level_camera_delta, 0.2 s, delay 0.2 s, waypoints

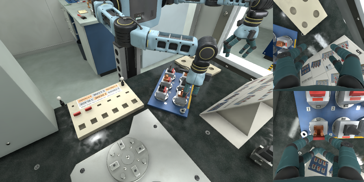R 235 452 427, -1 100 -1, 42 1 91, 25, tips 19 -20 131, 19 22 131, -19 5 126, -19 -5 126. L 478 348 597, 0 100 0, 99 0 -11, 60, tips 19 38 131, 19 -38 131, -19 -38 131, -19 38 131. Base. Camera 548, -2 71 70, 100 2 0

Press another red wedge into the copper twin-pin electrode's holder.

R500504500501499500485t500521491i500468485m500483489r500517489 L500500500500499499501t500500500i500500500m500500500r500500500 B500500500
